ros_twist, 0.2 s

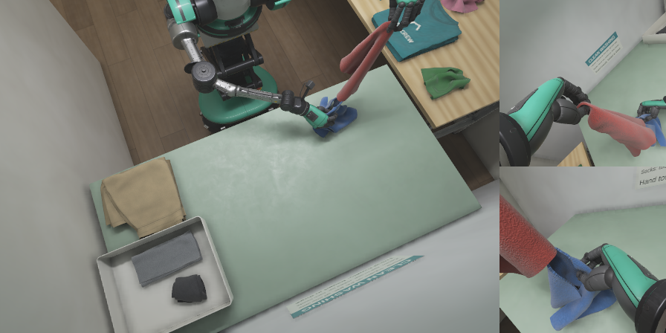R 662 219 78, -10 78 -61, 99 15 3, 0, tips 18 46 121, 26 57 125, 4 54 124, -13 51 122, -28 53 110. L 611 337 472, 28 -8 -96, -92 27 -29, 0, tips 16 -45 123, 26 -57 126, 4 -56 125, -13 -50 121, -28 -52 110. Base. Camera 1059 -291 1206, -27 9 -96, 38 92 -2

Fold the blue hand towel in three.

right_twist: {linear: {x: 0.000, y: 0.000, z: 0.000}, angular: {x: 0.00, y: 0.00, z: 0.00}}
right_gripper: {position: 0.000}
right_thumb: {thumb_x: 0.000, thumb_y: 0.000, thumb_z: 0.000}
right_index: {index_x: 0.000, index_y: 0.000, index_z: 0.000}
right_middle: {middle_x: 0.000, middle_y: 0.000, middle_z: 0.000}
right_ring: {ring_x: 0.000, ring_y: 0.000, ring_z: 0.000}
right_little: {little_x: 0.000, little_y: 0.000, little_z: 0.000}
left_twist: {linear: {x: 0.000, y: 0.000, z: 0.000}, angular: {x: 0.00, y: 0.00, z: 0.00}}
left_gripper: {position: 0.000}
left_thumb: {thumb_x: 0.000, thumb_y: 0.000, thumb_z: 0.000}
left_index: {index_x: 0.000, index_y: 0.000, index_z: 0.000}
left_middle: {middle_x: 0.000, middle_y: 0.000, middle_z: 0.000}
left_ring: {ring_x: 0.000, ring_y: 0.000, ring_z: 0.000}
left_little: {little_x: 0.000, little_y: 0.000, little_z: 0.000}
cmd_vel: {linear: {x: 0.000, y: 0.000}, angular: {z: 0.00}}
